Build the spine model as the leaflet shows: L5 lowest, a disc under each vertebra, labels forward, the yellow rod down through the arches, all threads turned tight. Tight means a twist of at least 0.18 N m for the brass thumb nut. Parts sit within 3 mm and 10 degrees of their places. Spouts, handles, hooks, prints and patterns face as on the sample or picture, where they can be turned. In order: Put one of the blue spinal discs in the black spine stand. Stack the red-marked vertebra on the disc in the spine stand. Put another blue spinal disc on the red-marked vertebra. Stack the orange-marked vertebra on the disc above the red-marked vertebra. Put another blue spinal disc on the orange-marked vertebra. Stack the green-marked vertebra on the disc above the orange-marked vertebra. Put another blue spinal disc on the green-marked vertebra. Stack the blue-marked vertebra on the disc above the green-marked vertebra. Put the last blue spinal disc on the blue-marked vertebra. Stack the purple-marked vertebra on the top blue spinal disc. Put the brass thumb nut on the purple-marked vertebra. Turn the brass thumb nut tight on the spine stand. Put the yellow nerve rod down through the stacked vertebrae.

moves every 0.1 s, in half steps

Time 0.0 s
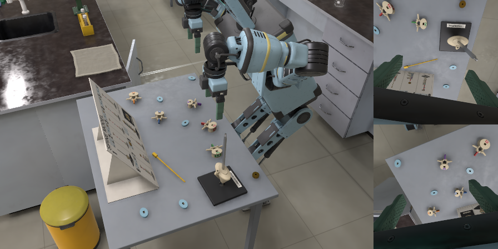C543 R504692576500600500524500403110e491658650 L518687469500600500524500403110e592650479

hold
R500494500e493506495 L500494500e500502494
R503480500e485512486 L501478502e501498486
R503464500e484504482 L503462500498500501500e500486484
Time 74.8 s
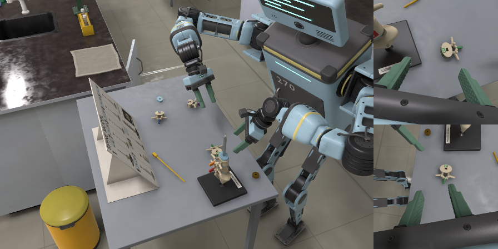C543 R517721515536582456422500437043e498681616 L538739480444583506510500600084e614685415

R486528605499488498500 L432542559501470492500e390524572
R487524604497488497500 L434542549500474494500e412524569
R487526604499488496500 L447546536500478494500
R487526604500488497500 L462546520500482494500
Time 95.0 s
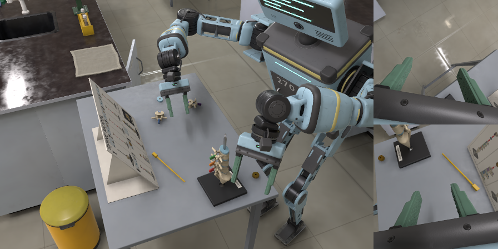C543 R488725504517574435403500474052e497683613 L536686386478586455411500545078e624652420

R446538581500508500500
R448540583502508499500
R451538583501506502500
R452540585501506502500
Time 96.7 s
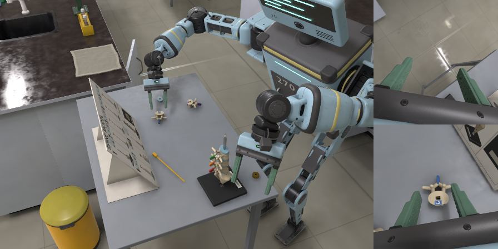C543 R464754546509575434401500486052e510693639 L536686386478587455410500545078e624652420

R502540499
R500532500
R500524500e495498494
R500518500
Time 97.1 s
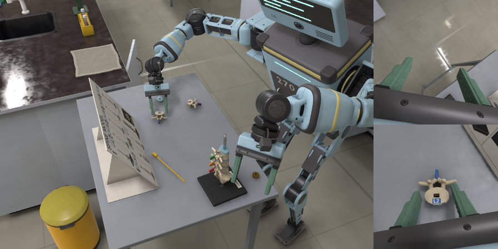C543 R465760546510575434401500486052e509695637 L536686386478587455410500545078e624652420

hold
R500502500
hold
hold
R500500500500500500460
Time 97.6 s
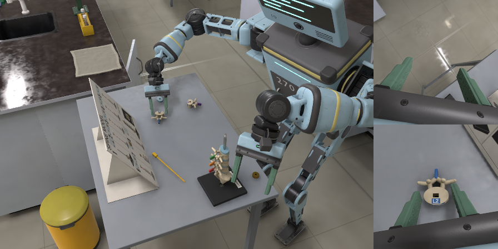C543 R465761546509575434401500486052e508695637 L536686386478587455410500545078e624652420

R500500500500500500460
R500500500500500500460
R500500500500500500490
R500496500500500500490
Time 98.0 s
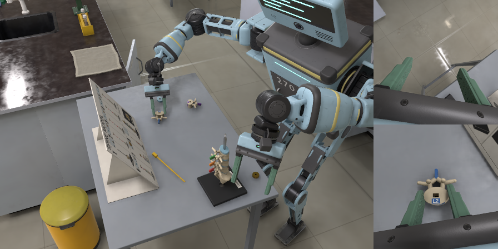C543 R465761546509575434401500486039e508695637 L536686386478587455410500545078e624652420

R500482500500500500490
R502464499
R501448492500504500500
R503440479499510498500
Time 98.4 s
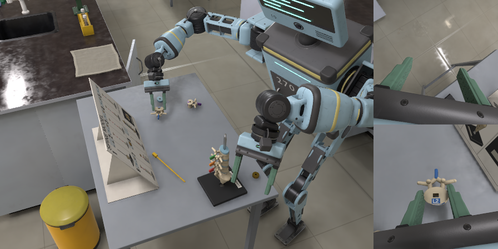C543 R465752545508575434401500488039e509693638 L536686386478587455410500545078e624652420

R506434458499516498500
R508430437500520500500
R514430422500524500500
R520434416500526500500
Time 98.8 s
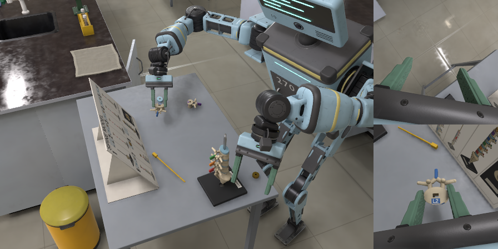C543 R467737530497575434400500504038e507690635 L536686386478587455410500545078e624652420

R523436416500526500500e476470460
R525438419499524498500
R528438417499526498500
R530442418500526500500
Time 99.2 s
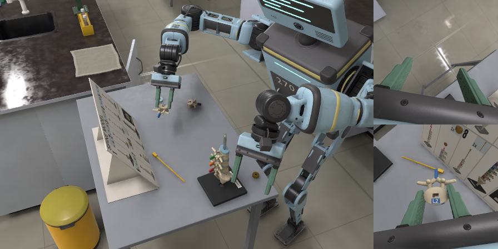C543 R473723512484575435403500523038e502683625 L536686386478587455410500545078e624652420

R535444419500526500500
R538446419499526498500e480458422
R540446418499526498500e484450415
R544448419500526500500
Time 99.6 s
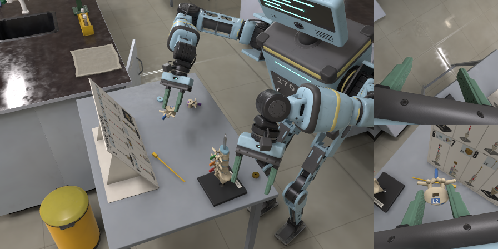C543 R481711494472574439409500542038e497674608 L536686386478587455410500545078e624652420

R546452419500526500500
R548454421500526500500
R551456421500526500500e513452396
R553458421500526500500e523450395
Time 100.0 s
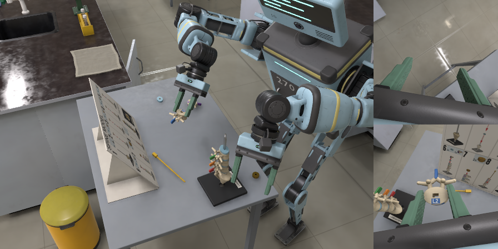C543 R492702477460575446419499559038e498664586 L536686386478587455410500545078e624652420

R558460423500524500500e531454396
R560462423499524498500e541458392
R562468425499526498500
R565470425498526501500
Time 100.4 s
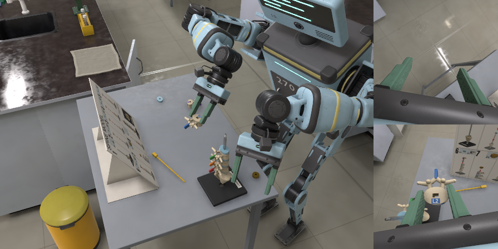C543 R506694460451575455432500573038e506655562 L536686386478587455410500545078e624652420

R564478431500524503500
R558484439500520500500
R552490450500516500500
R539494463500514500500
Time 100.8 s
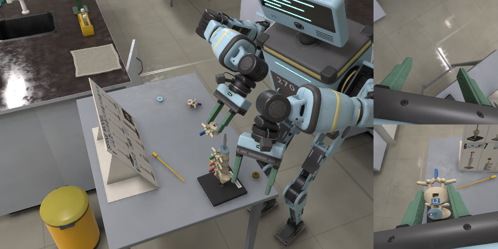C543 R518691447445575463444499583038e519652542 L536686386478587455410500545078e624652420

R523496480
R508498493
hold
hold
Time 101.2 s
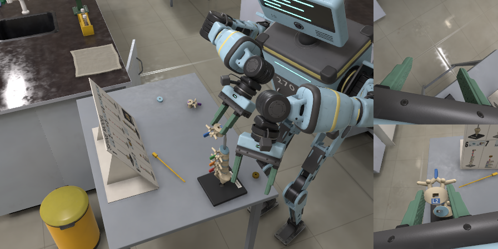C543 R520691446444575464445500584038e523652538 L536686386478587455410500545078e624652420

R521504508
R539506514
R529506509
R511510504
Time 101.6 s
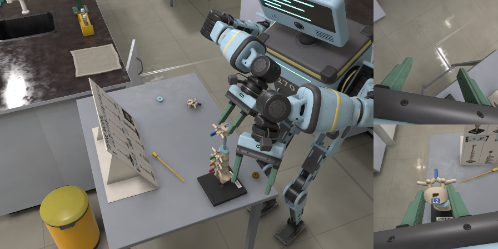C543 R526692448444574463445500584038e523651538 L536686386478587455410500545078e624652420

R500512500e501498502
R497512500
R500512500
R500514500
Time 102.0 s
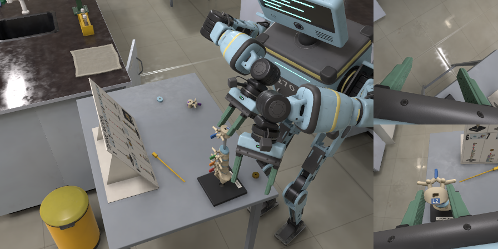C543 R526694448444574464445500584038e523651538 L536686386478587455410500545078e624652420

R500516500
R500518500
R500520500
R500520500
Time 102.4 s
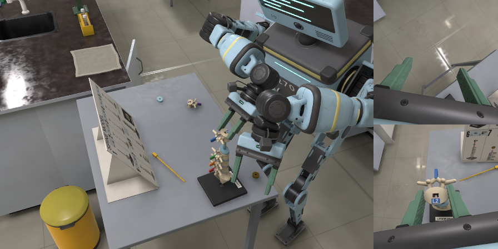C543 R526699448444574464445500584038e523653538 L536686386478587455410500545078e624652420

R499526498
R497532500
R497536500
R497534500
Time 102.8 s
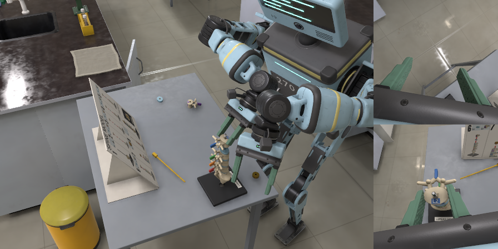C543 R526706448444575464445500584038e522656537 L536686386478587455410500545078e624652420

R497532500
R499526498
R499520498
R497516500
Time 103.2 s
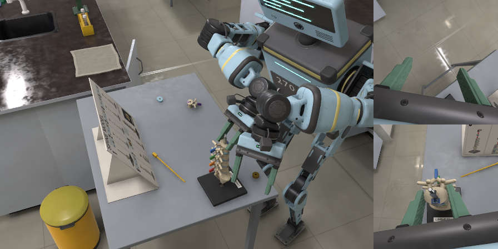C543 R526711448444575464445500584038e521658536 L536686386478587455410500545078e624652420

R497510500
hold
hold
R497506500500500500511
hold
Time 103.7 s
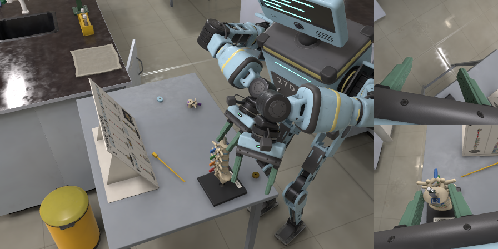C543 R526711448444574463445500584049e521659536 L536686386478587455410500545078e624652420

hold
hold
R508490503
R521474511
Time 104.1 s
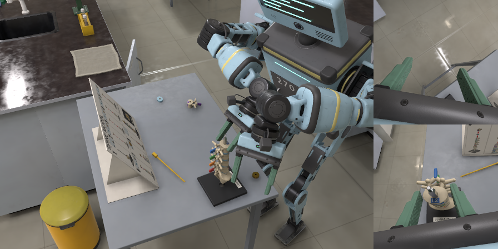C543 R527710448444574463445500584049e521658536 L536686386478587455410500545078e624652420

R530460522
R533452532502498499500
R517458546502488499500
R483480568500476500500e448480583
